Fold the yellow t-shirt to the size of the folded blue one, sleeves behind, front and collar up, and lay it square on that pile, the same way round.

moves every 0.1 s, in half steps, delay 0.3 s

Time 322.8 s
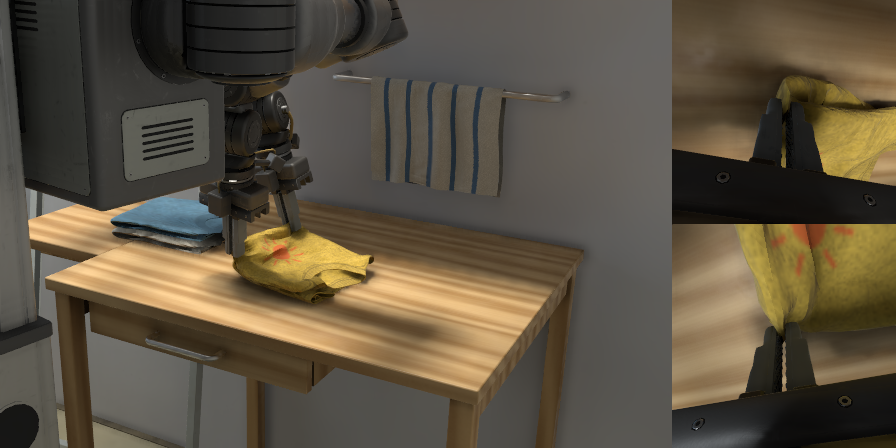C518 R460617578499598518581511443006e509518544 L483617612525597502580480444006e412522622

R505496532506494505500 L498496537502492491500
R505496532506494505500 L495496537501492493500
R504496529506496505500 L495496535501494493500
R503496528506496505500 L495496532502494494500
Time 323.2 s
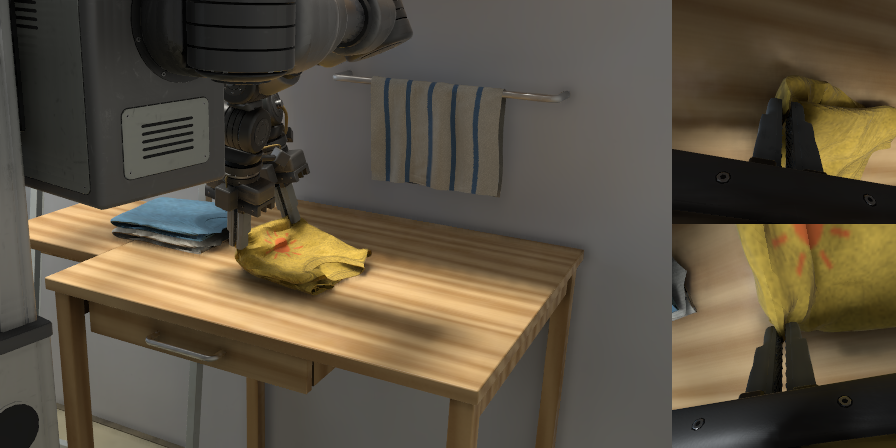C518 R461616586494597522583517447005e511518543 L482616620530595504582477447006e407521624

R500496526505494504500 L492496529502492494500
R498496524505492504500 L490496528502490494500
R497496523505492504500 L487498528501490496500
R497496523503492505500 L486496527503490497500
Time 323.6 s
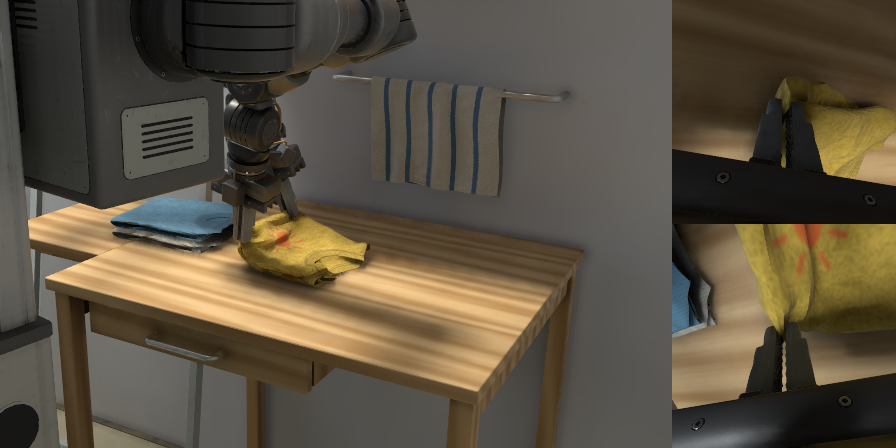C518 R462615592490596526584522451005e512519543 L481616628534594507583473451006e403522625

R496496520503492505500 L486496527503490497500
R495496519503492505500 L485496524503492497500
R496498517503492505500 L487498523503492497500
R495498516505492504500 L485496521503490497500
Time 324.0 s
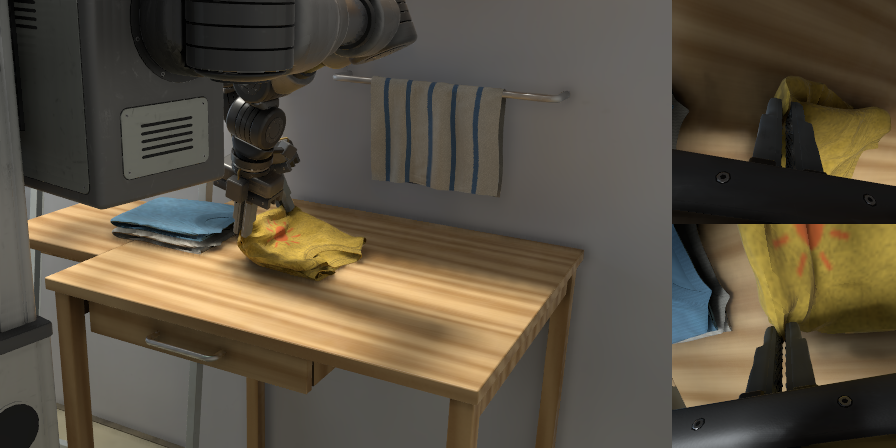C518 R461615597486595527586525456005e512519543 L479615634537592511585471457006e398522627

R495498516503492503500 L485496521501490496500
R494496513502494504500 L486496517500492497500
R497498507 L491498511
R500498503502498501500 L497500503
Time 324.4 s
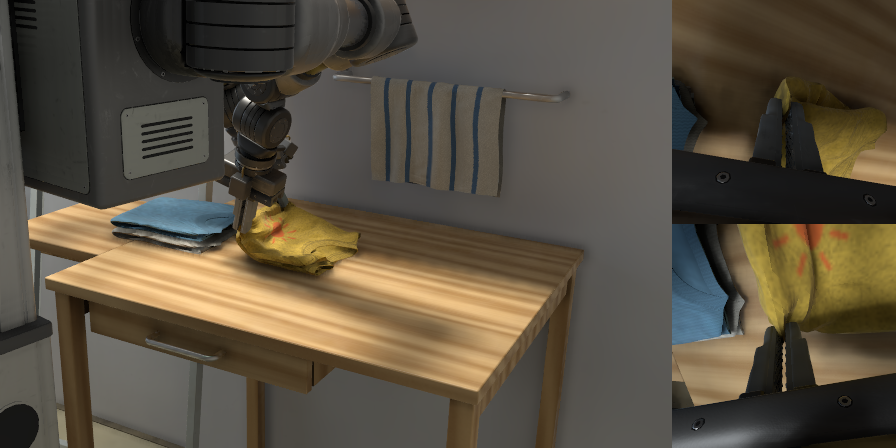C518 R461614601481594529588529462005e512520543 L476614639538591515587470462006e394523628

hold
hold
hold
hold
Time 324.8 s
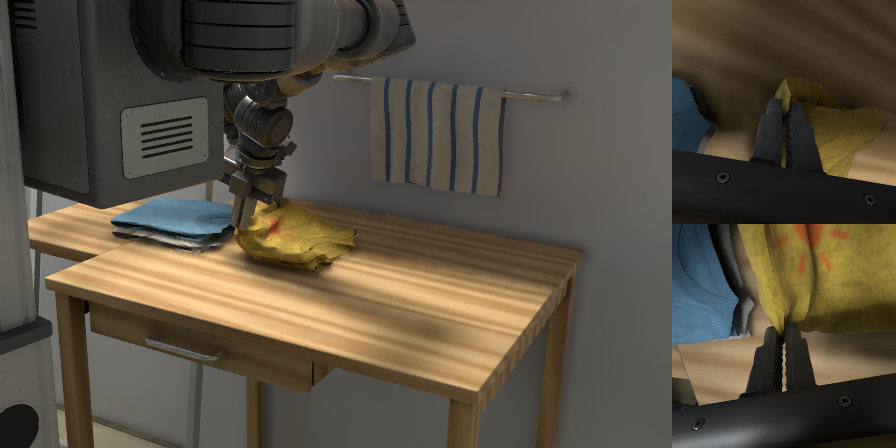C518 R460614603479593529588531465005e512520543 L474614641538591516588469465006e392523628

hold
hold
hold
hold
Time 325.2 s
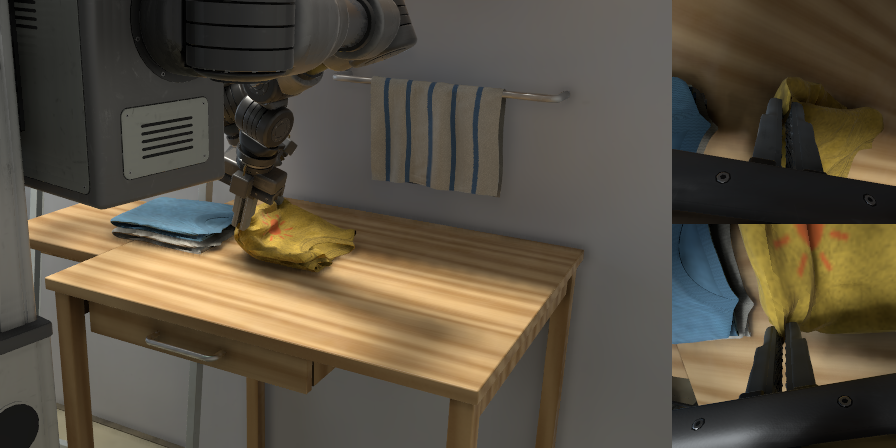C518 R460614603479593529588531465005e512520543 L474614641538591516588469465006e392523628

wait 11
R490498502 L489496504
R482496506500500503500 L481496508502500501500
R475496508501498506500 L474494510
R475496508502498507500 L474494510500498503500
R476494511503500505500 L473494511
R473492511503500505500 L471496510499498504500e485486503
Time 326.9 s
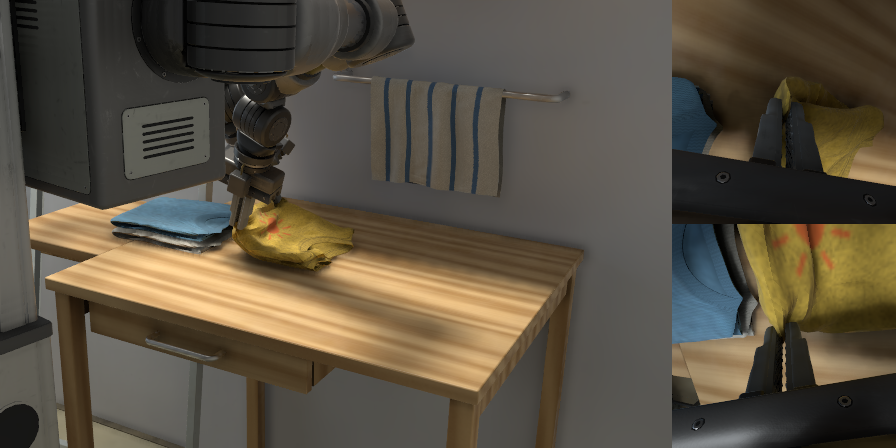C518 R459613604478593529588532465005e511520543 L473614642538591516588469465006e390522629

R470494512502498507500 L468496510
R468496510504498508500 L468496510500498503500
R470498512505498507500 L466496513500498503500
R468496510503498505500 L466496513500498503500
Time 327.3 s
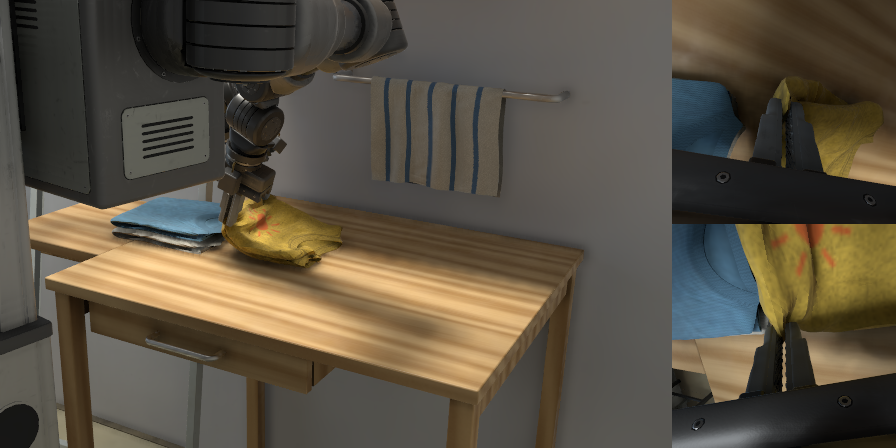C518 R453612606474592530587536466005e509521544 L466612644536592517589471466006e386520629

R468496510502498507500 L467498512500500503500
R466498511504500508500 L466500511502500504500
R466500511504500508500 L466500511
R466500511504500508500 L466500511500498503500
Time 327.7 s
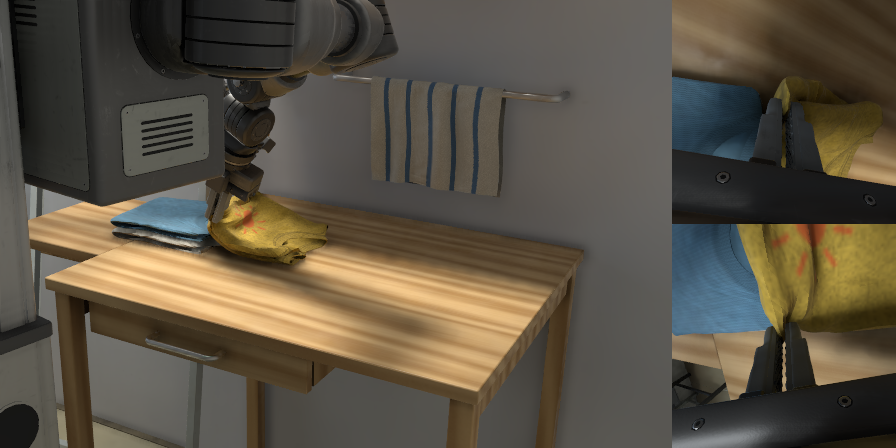C518 R446612608469590532586541469005e506523545 L459612647534593517590473467006e381519630

R468498510504500508500 L467500512500498503500
R468498510502498507500 L467500512
R470500509502498507500 L468500510500500503500
R470500509502500507500 L470500509502500504500
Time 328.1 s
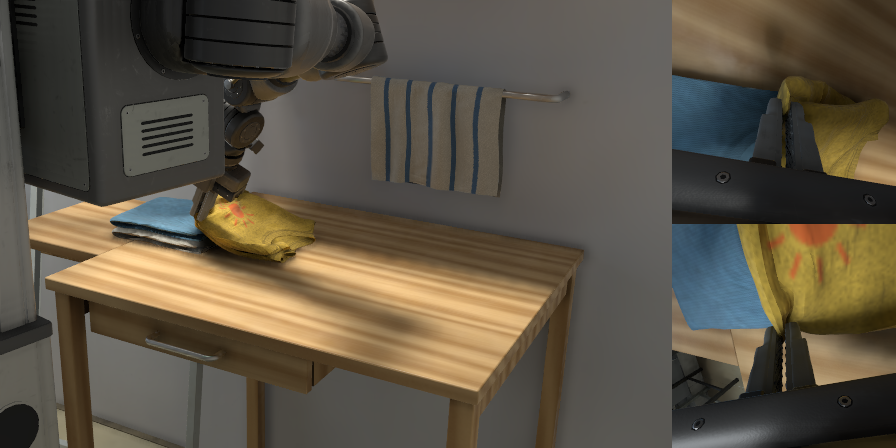C518 R439612611464587534583546470005e502526545 L452612649532593518591475467006e375518630

R471500507502500507500 L472498509
R474500507503500505500 L474498507
R475500508503500505500 L474500507500500503500
R477498507502500504500 L477500507
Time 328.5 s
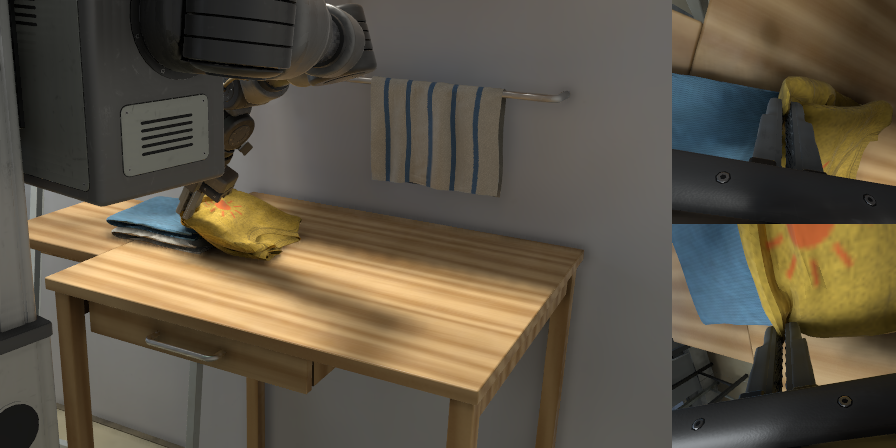C518 R432612613460585535581551471005e499528546 L445612652530594518592477467006e371518630

R486498504
R496500502500500503500
R500500500
L500500500
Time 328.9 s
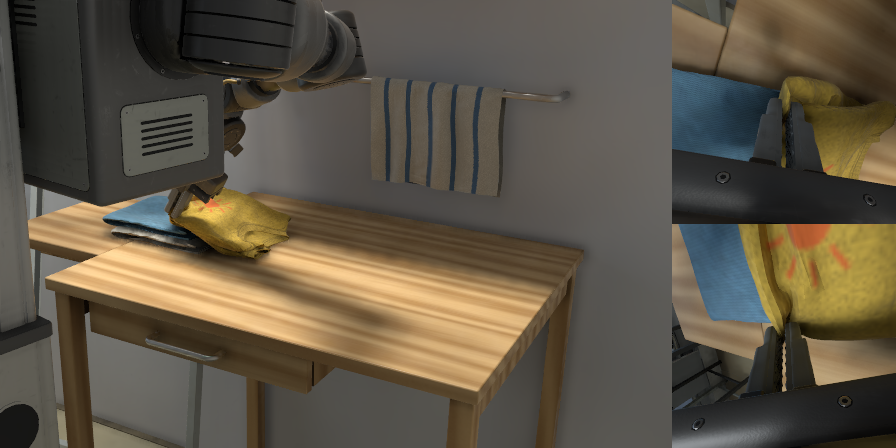C518 R427612615457583536579554472005e496530546 L440612653528594519592479467006e366517630

hold
hold
hold
R501500498 L503498500
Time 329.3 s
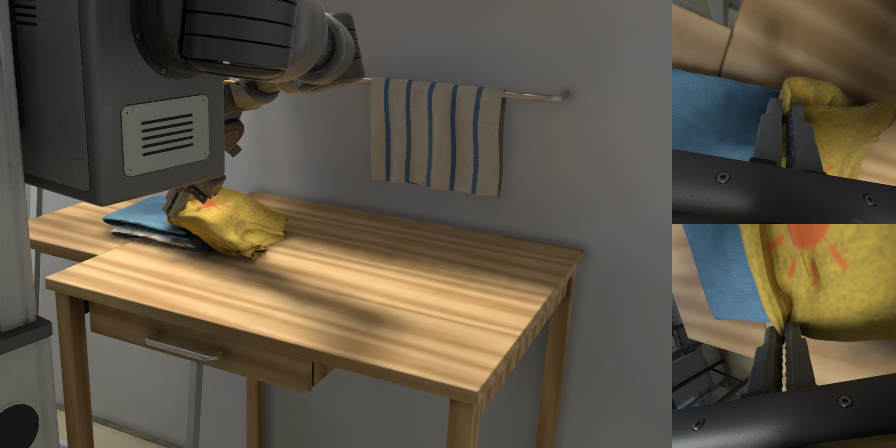C518 R427612615456582536579555472005e496531546 L439612653528594519592479467006e366517630

R504500498 L506498499 B500500501
R504500498 L505498497 B501500504
R504498498 L505500497e507494501 B501500506
R503498497500502500500 L505500497 B501500508
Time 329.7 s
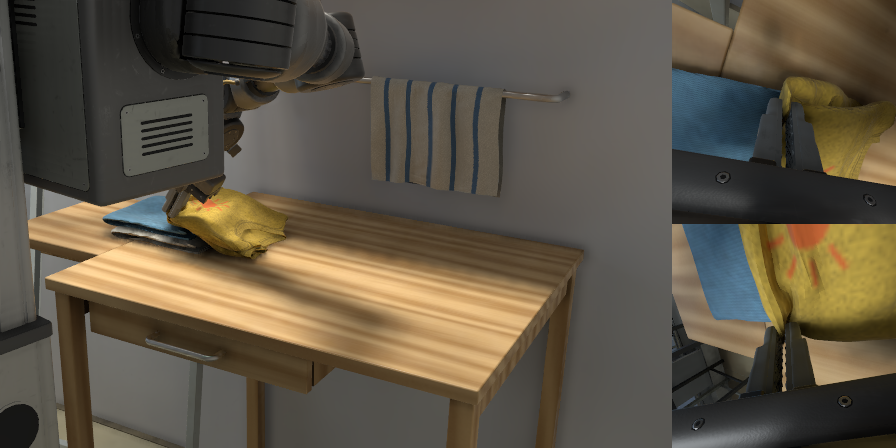C518 R427612615456582536579555472005e496531546 L439612653528594519592479467006e366517630

R505500497 L508500496500502500500 B501500510
R509500495500502500500 L512500494 B502500513
R515500494500504500500 L518500494500504500500 B502500514
R518500494500504500500e517492498 L525500492500504500500 B502500515
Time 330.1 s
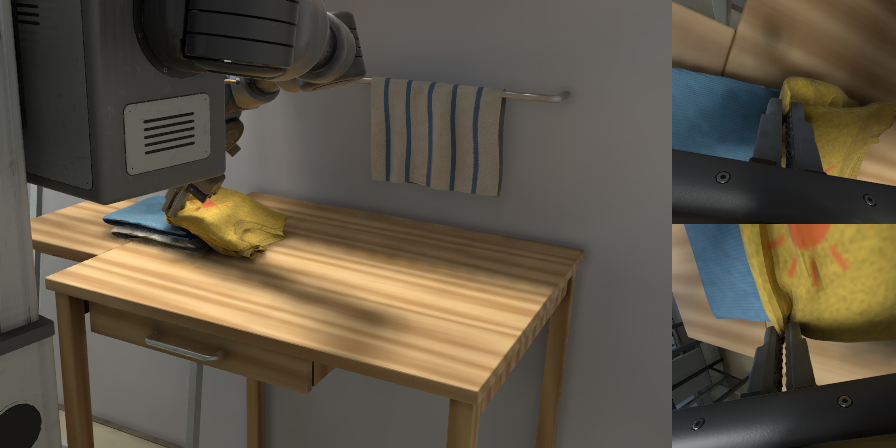C518 R426611615456582536579555472005e496530548 L438612653528594519592479468006e366516630

R522500495500504500500 L530500491500506500500 B502500516
R523498493500506500500 L533498491500506500500 B503500518
R525500492500506500500 L534500489500506500500 B503500520
R529500493500506500500 L537500489500506500500 B503500521
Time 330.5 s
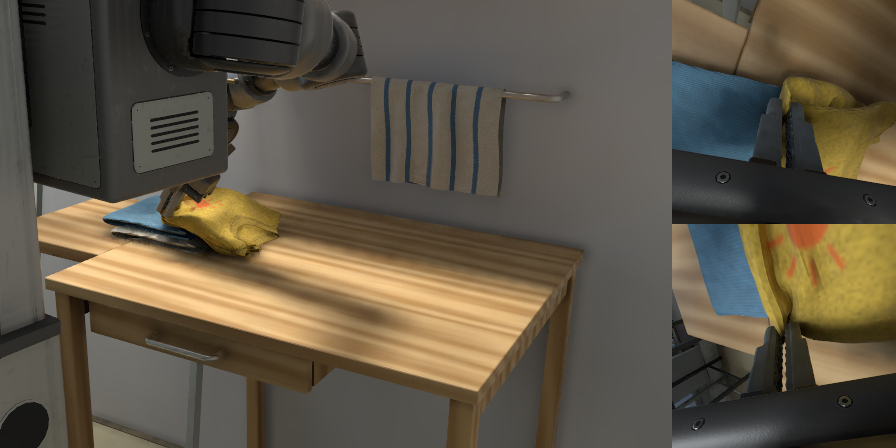C518 R424612615455582535579555473005e497530551 L435612654528594519593479469006e363517629

R530500491500508500500 L540500489500508500500 B503500522
R533500491500508500500 L543498488500508500500 B503500523
R534500489500508500500 L547498487500508500500 B503500523
R538500492500508500500 L550500486501508498500 B504500523
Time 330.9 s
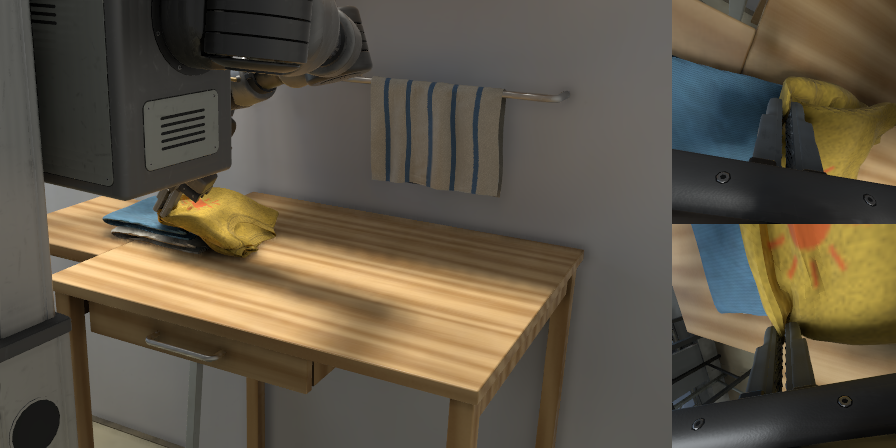C518 R422612615455582534580554475005e499529556 L434612654527594520593479470006e362517627

R539500490500510500500 L551500488503508500500 B504500524
R539500490500510500500 L551500488500508500500 B503500525
R539500490500508500500 L550500486500510500500 B503500524
R539498490502508501500 L553498486500510500500 B504500524
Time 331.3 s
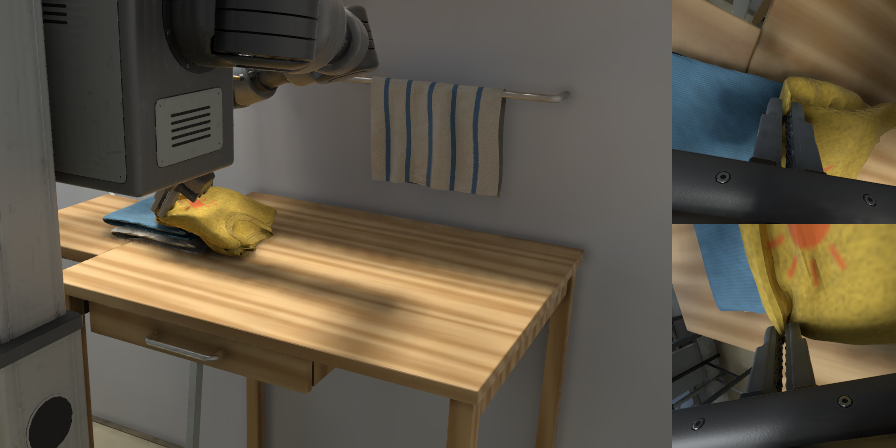C518 R421612615455583534580554475005e502529561 L432611654528594520593479471006e361518625

R539498490502510501500 L554498487500510500500e548496501 B504500524
R540502492499510502500 L554500487500508500500e548494501 B503500524
R540502492500508500500 L551500488500508500500 B503500523
R538500492500508500500 L549500488500508500500 B503500521
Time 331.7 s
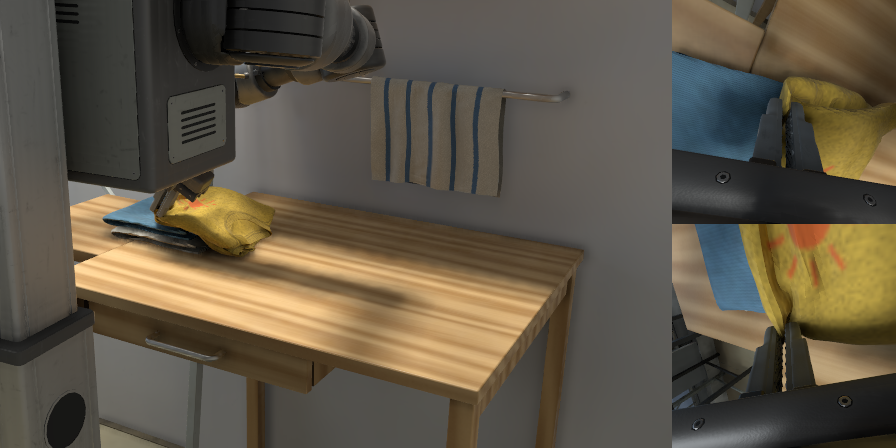C518 R421611615455582534580554476005e505529567 L432611654527594520593479471006e360519623

R538498492500510500500e531492494 L551500488500510500500 B503500520
R538500492500508500500e529492493 L549500488500510500500 B503500519
R535500492500508500500 L547498489500508500500 B503500519
R531500494500508500500 L543498491500506500500 B502500517
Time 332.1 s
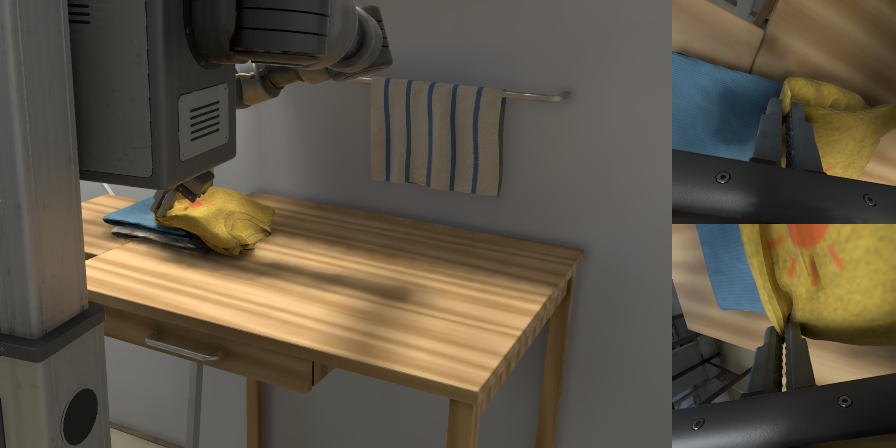C518 R421612615454582534580555476005e507530573 L432612654527594520594479472006e361518621

R529500493500508500500 L539502490500506500500 B502500515
R529498496500506500500 L538500492501506498500 B502500513
R527498496500506500500 L535500492501506498500 B502500511
R524500496500506500500 L531500494500506500500 B501500509
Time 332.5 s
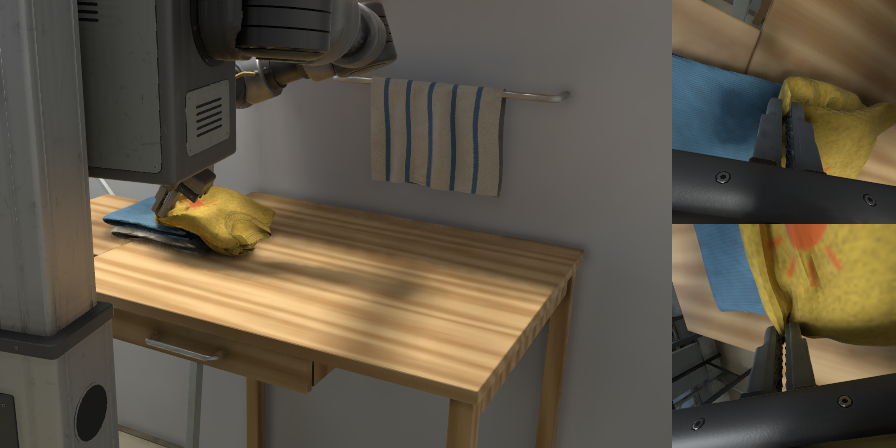C518 R422612615455582534580555475005e509529577 L433612654527594520593479471006e363519618

R519500495500504500500 L527498496500506500500 B501500508
R517500498500504500500 L522498495 B501500506
R514500499 L518498497500502500500 B501500504
R511500499500502500500 L514500499500502500500
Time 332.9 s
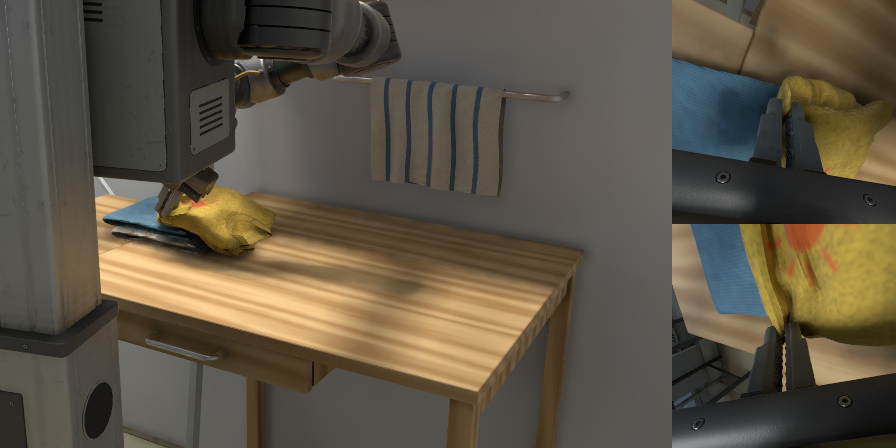C518 R423611615455582535580555474005e511529580 L435612654528594520593479470006e365519617

R508500499500502500500 L513500497
R507500498 L510500498500502500500
L506498499
hold
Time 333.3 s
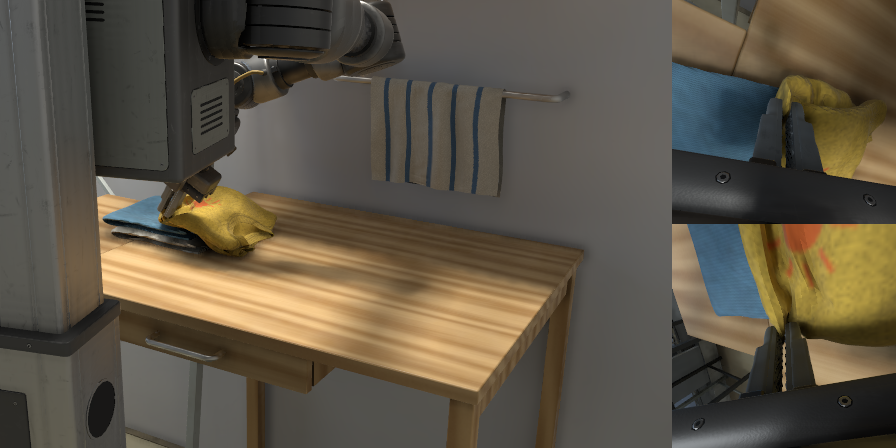C518 R425612615455582535579555473005e512529581 L436612654528594520593479469006e367520616

R502500501 L502500501
hold
R500498500 L498500499
hold
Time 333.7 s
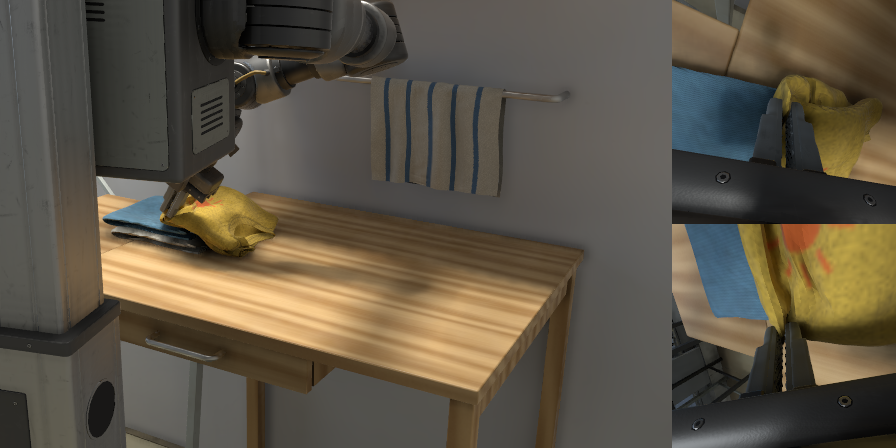C518 R426612615456582535579555473005e513529580 L438612654528594519592479468006e368520616

hold
hold
R493498502498500499500 L493498502
R485498506498502496500 L486496504499502502500
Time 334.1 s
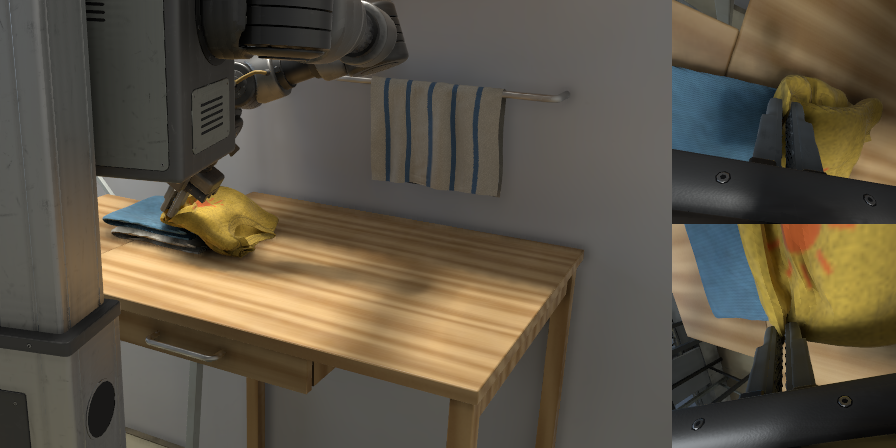C518 R426611615456582535579555473005e513529580 L438612654528594519592479468006e368520616

R479496506498502496500 L482496506
R477496507498502496500 L479496506499502502500
R475496508497502495500 L479496506500502503500
R474498507497502495500 L478496508500502503500
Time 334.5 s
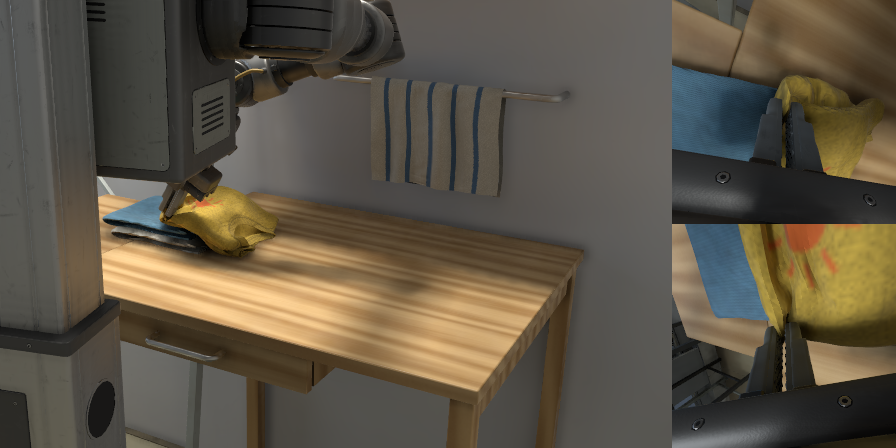C518 R424611615457583535580553472005e511528581 L437611654528594519592479467006e367519616

R474498507497502495500 L477498507
R474498507497500495500 L474498507499502502500
R474496507497500495500 L477498507
R475496508497502495500 L478498508500502503500
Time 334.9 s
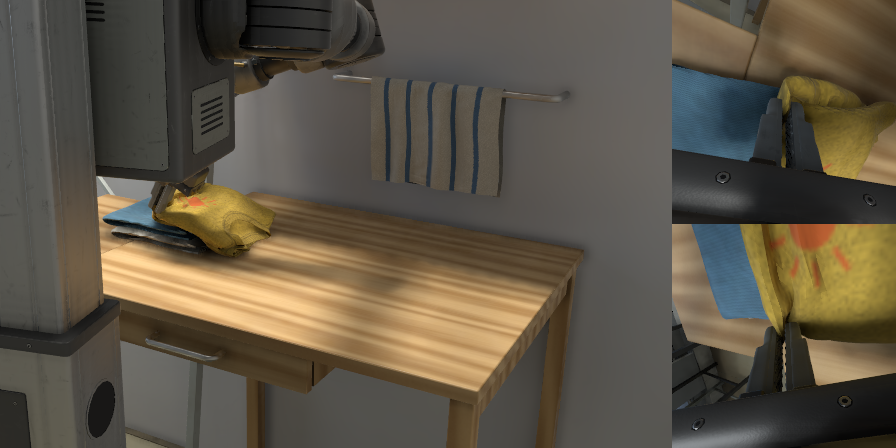C518 R419611617460585534581550470005e503527583 L432610656527595518592481466006e364518617

R478498508498502496500 L479498506499502504500
R478498508498500496500 L481498505
R482498506498500496500 L482498506
R483498505498500496500 L485498506
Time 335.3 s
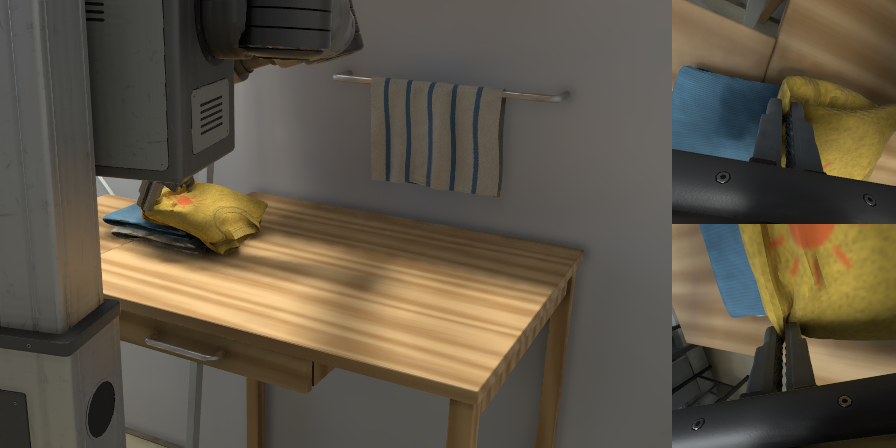C518 R414610619464588531583546468005e495525585 L427610657526595517592481465006e361517617

L490498502499502502500
R496500502 L497500500
L502500501500500500500
hold
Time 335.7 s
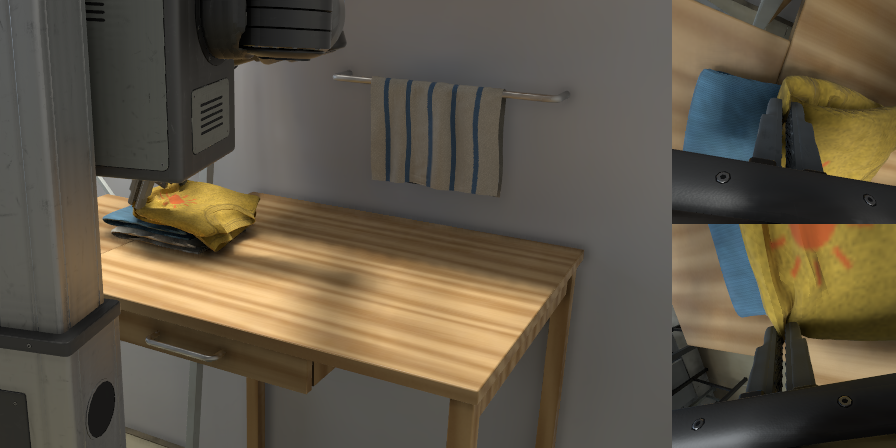C518 R410610620466589530584543467005e489525585 L423610658525595517592482464006e359517617

hold
hold
hold
R496500502498500499500 L494500501
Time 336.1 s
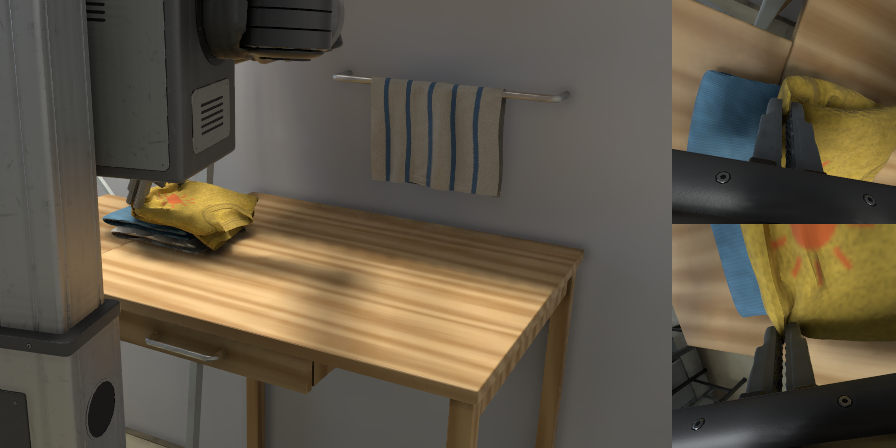C518 R409610620467589530584543467005e488524585 L423610659525596516592483464006e359517617

R488500506497500497500 L488500506498500499500
R481502508 L484502507497500497500
R481502508498500496500 L481504508498502496500
R482504506498500496500 L481504508498502496500
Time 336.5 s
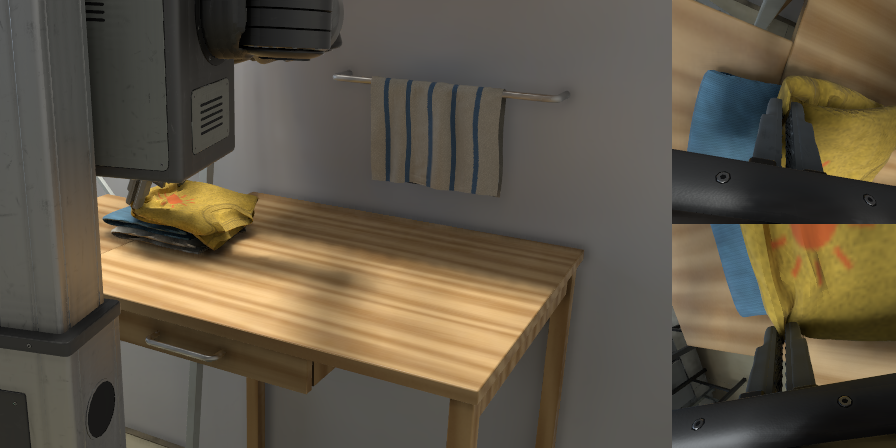C518 R409610621467590530584542467005e487524585 L423610659525596516592483464006e359517617

R482504509498502496500 L482504506497500495500
R481506508497502497500 L484506507495500496500
R481508508495500496500 L484508507497502497500
R484510507 L484510507497502497500
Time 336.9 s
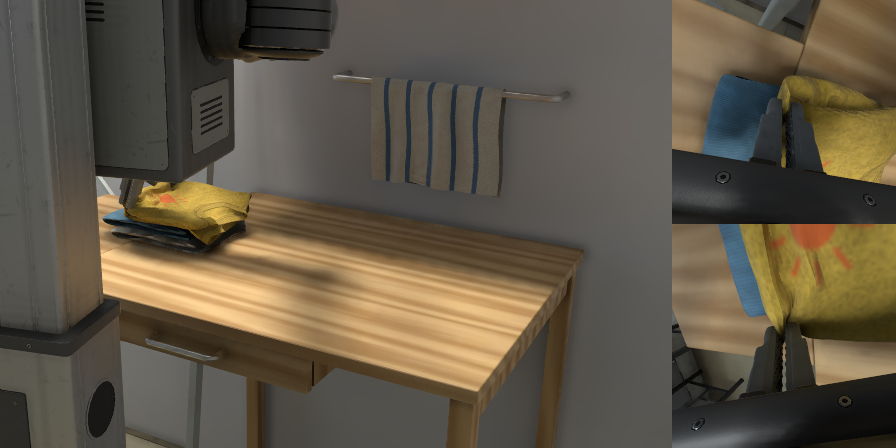C518 R405610622469591528585539466005e481524585 L419611660527595514591480463006e355518617

R485510506498500496500 L485510506498500496500
R485510506498500496500 L485510506498500496500
R486510504498500496500 L488510506498502496500
R488512506498500496500 L489512504497502497500
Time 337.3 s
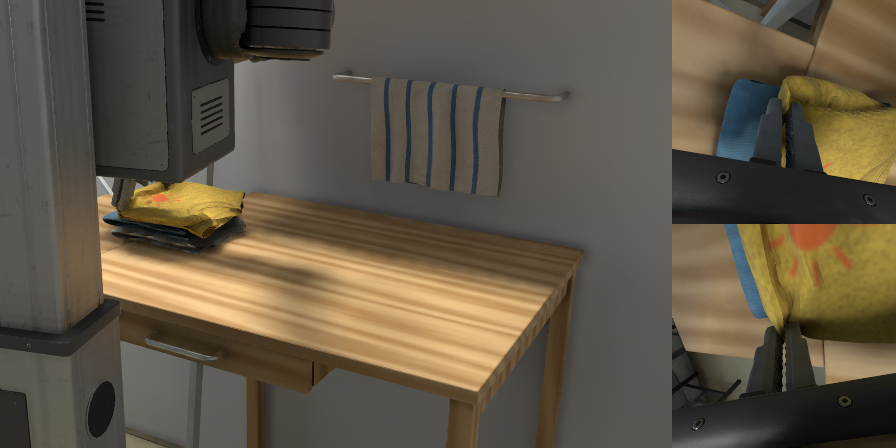C518 R401612624472592526586536465005e474525585 L416612662530595511590476463006e353519617

R489512504497500497500 L492512504497500497500
L496508502
L497504500
R500502500
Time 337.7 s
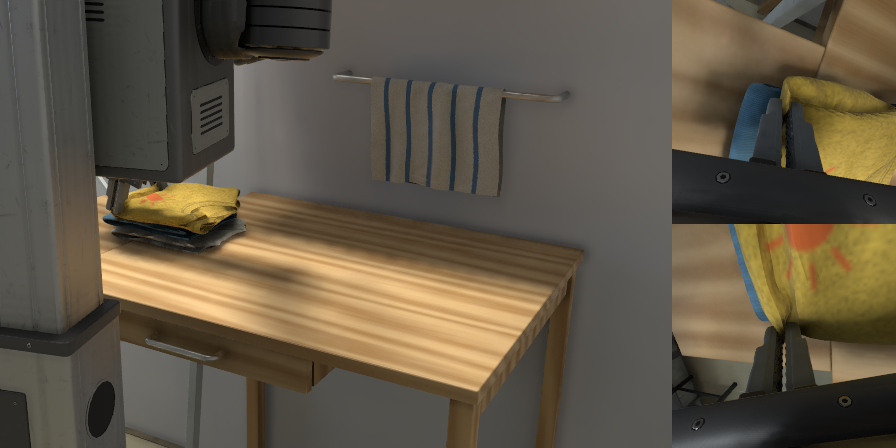C518 R398615625474594524587533464005e468526584 L413615663532594509589473463006e351521616

hold
hold
R499500502500500500510 L499500502500500500510
R499498502500500500507 L499498502500500503507
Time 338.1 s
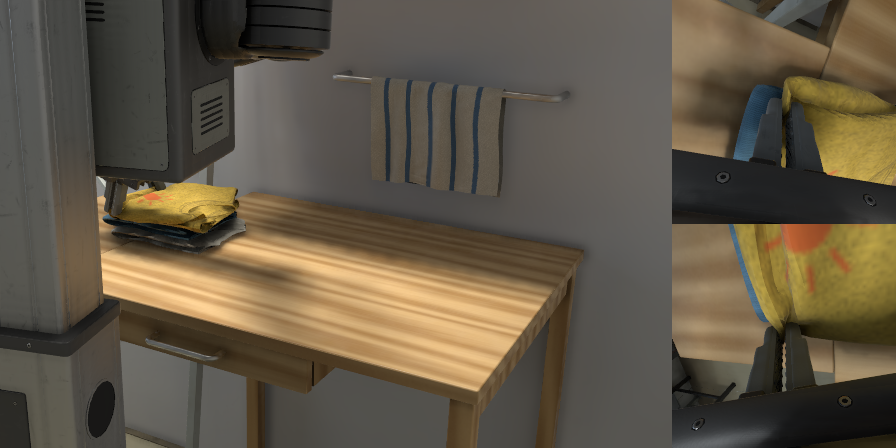C518 R398615625475594524587533464005e466527583 L412616663533594509589472463006e351522616

R496498502 L496496502
R496498502500500503503 L496496502500500503511
R493498502 L493498502500500503500
R493498502502500501506 L493498502502500504508
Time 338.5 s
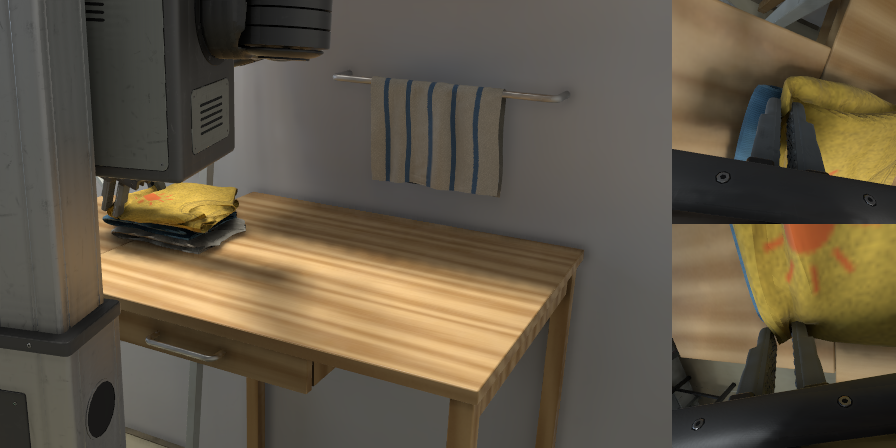C518 R397615626475594524587532464012e466527583 L412615663532594509589473463014e351522616

R492496504502500501500 L492498504
R491496505502500504500 L489498504502500501500
R485498509501500506500 L487498507502500501500
R482500509502500507500 L482498509500500503500
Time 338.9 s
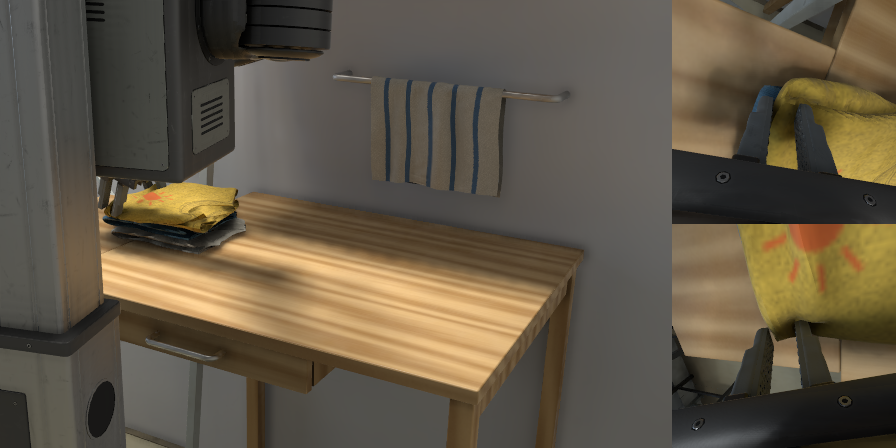C518 R396615626474593524587534464021e465527583 L410615664530595510590476463021e351521616

R477498509503500505500 L478496511500500503500
R474498510503500505500 L476496511
R474498510502500507500 L476496511502500501500
R478498508502500507500 L477498509
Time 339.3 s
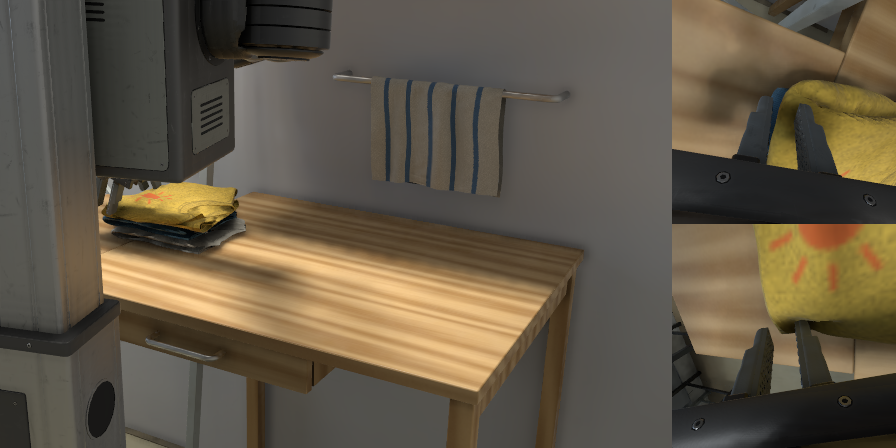C518 R393614628470592525586538464021e464528583 L407615666529595510590477463021e350520616

R484494507504500508500 L484496507502500501500
R489492504505500507500 L489492504502500501500
R492484501503502505500 L492482501
R491474498503502505500e506480505 L494474498503500500500
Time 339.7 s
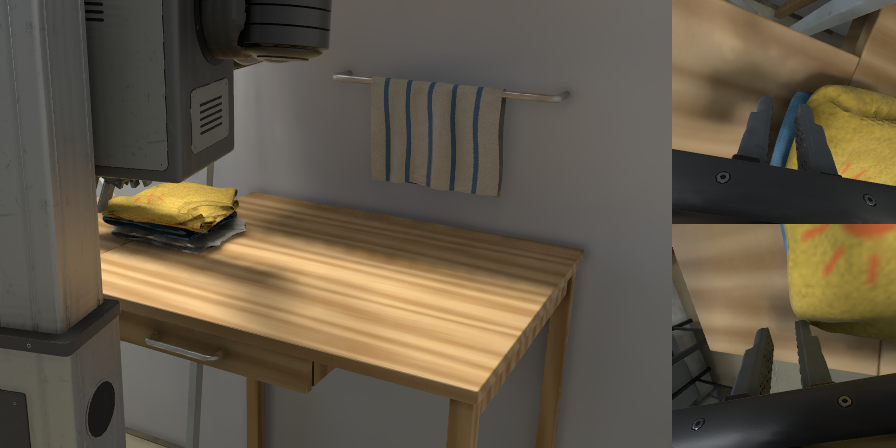C518 R388614630466590527584542465021e461529582 L402614668528595511590478463021e348520616

R493466499e511474506 L494466498504498498500
R496464499503500503503 L494464498503498497500
R501468493503500503500 L493472497501500496500
R509470489503500503506 L493476497503500497500
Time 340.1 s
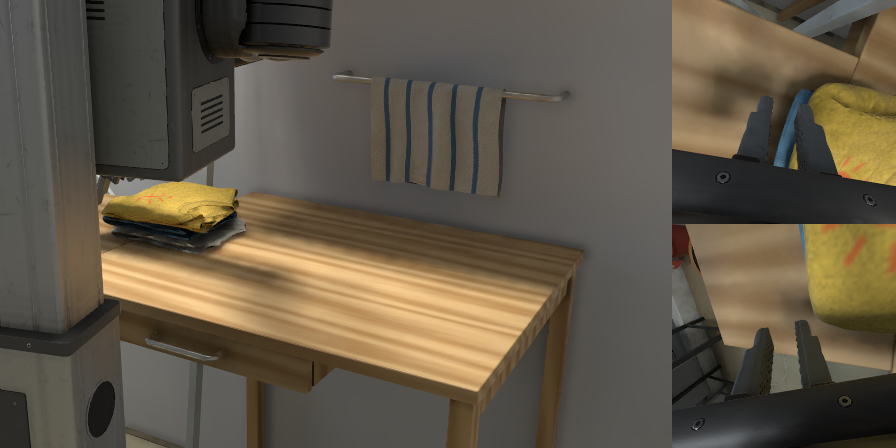C518 R386610630463588530582546466021e463528582 L400610668528595513590479462021e345517616

R527476476502502501500 L488484493503498497500
R543478463503502500504 L486484491504498495500
R559480453 L485488490502500494500e468486492
R564482447503500500503 L485490490501500496500
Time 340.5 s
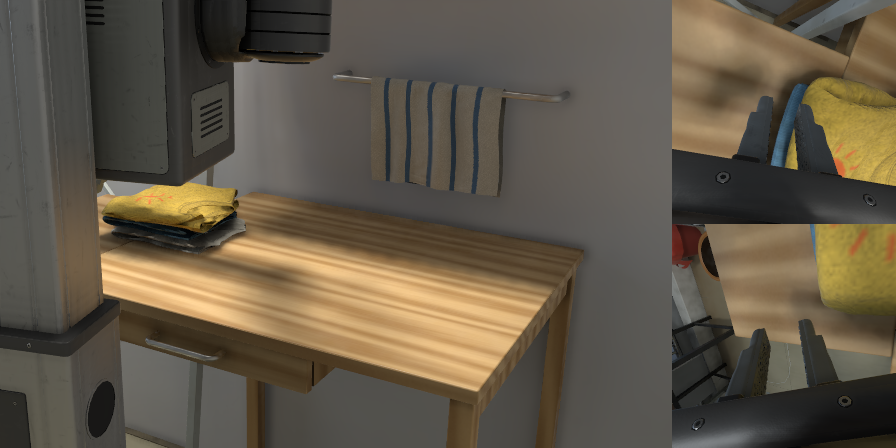C518 R387603628461587532581548466027e467523584 L399604667530594515590477463021e340514615

R563488448 L484492492501500496500
R559496447501502498504 L482498490
R552498452 L481498495500500497500
R545502454501500498504 L480500496498500496500
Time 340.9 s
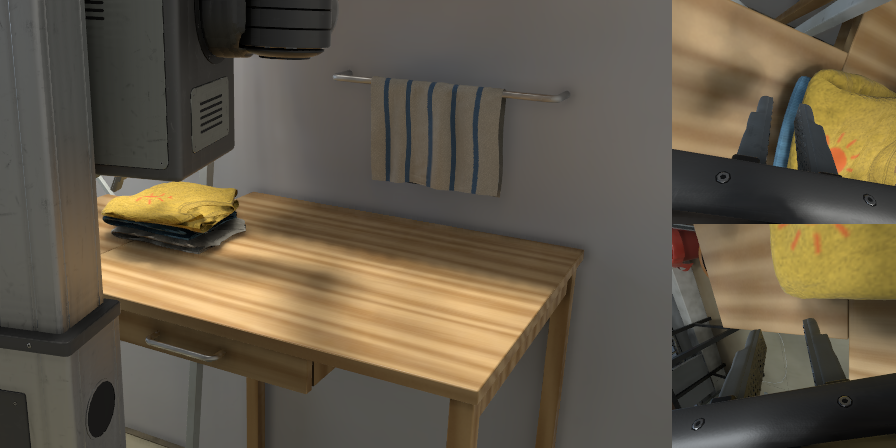C518 R399599618462586534581549467034e481520586 L395602665533593516589475463021e333511614

R542504454 L480500496
R542504452498500499504 L480500496497500497500
R541502453e532494495 L480498496
R541504453500500500503e529494496 L480500496496500499500
